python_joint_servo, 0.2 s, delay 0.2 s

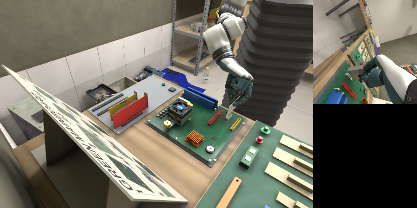R joints 15 19 87 55 -59 -81, 562 -273 71, 52 -7 -85, 40 90 18, 0, tips 15 41 123, 23 53 125, 6 53 124, -10 43 56, -22 42 51. Torso joints 440. Base. Camera 1081 -424 441, -76 -16 -62, -21 98 1
arm.servo_j([0.263, 0.339, 1.518, 0.953, -1.029, -1.419])
arm.gripper.move(0.000)
arm.move_thumb(0.015, 0.041, 0.123)
arm.move_index(0.023, 0.053, 0.125)
arm.move_middle(0.006, 0.053, 0.124)
arm.move_ring(-0.010, 0.043, 0.056)
arm.move_little(-0.022, 0.042, 0.051)
torso.move(0.440)
base.move(0.000, 0.000, 0.000)

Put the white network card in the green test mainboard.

arm.servo_j([0.268, 0.350, 1.478, 1.011, -1.016, -1.457])
arm.move_thumb(0.024, 0.088, 0.088)
arm.move_index(0.016, 0.022, 0.105)
arm.move_middle(0.004, 0.026, 0.105)
arm.move_ring(-0.011, 0.042, 0.056)
arm.move_little(-0.021, 0.041, 0.051)
